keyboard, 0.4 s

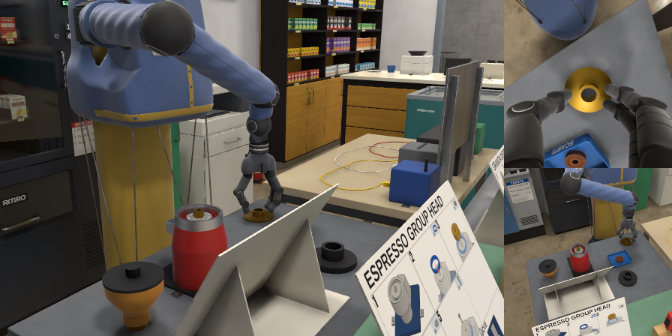R 20 547 1468, 0 100 1, 93 0 37, 56, tips 0 -40 177, 15 39 178, -15 39 178. Base. Camera 588, 0 28 96, 100 0 0

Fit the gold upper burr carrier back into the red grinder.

> d1 f8 x1
